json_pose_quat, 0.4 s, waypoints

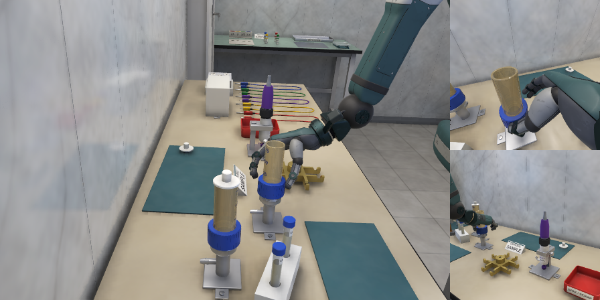R 567 167 110, 34 62 -71, 88 -48 0, 69, tips 13 2 124, 21 85 125, 4 86 125. Base. Camera 592 935 514, 9 -91 -41, -99 -12 4
{"arm": {"position": [0.567, 0.167, 0.110], "rotation": [0.195, -0.796, -0.470, -0.329], "gripper": 0.069, "thumb": [0.013, 0.002, 0.124], "index": [0.021, 0.085, 0.125], "middle": [0.004, 0.086, 0.125]}, "base": [0.000, 0.000, 0.000]}

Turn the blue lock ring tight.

{"arm": {"position": [0.575, 0.194, 0.109], "rotation": [0.202, -0.786, -0.486, -0.325], "gripper": 0.060, "thumb": [0.016, 0.012, 0.125], "index": [0.021, 0.086, 0.125]}}
